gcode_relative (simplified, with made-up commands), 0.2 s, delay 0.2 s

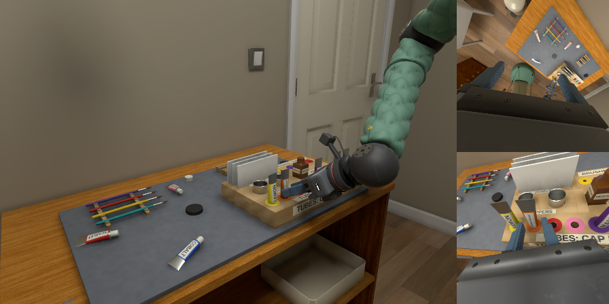R 495 -356 85, 83 -22 -51, -26 -97 0, 35. L 841 -36 624, 0 0 -100, 0 -100 0, 110. Camera 327 302 403, 44 -84 -31, -89 -45 -3

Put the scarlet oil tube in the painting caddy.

T1 G91 G1 X12.6 Y13.7 Z32.7 A1.0 B3.8 C1.9 S34.9
T2 G91 G1 X-0.3 Y0.4 Z0.2
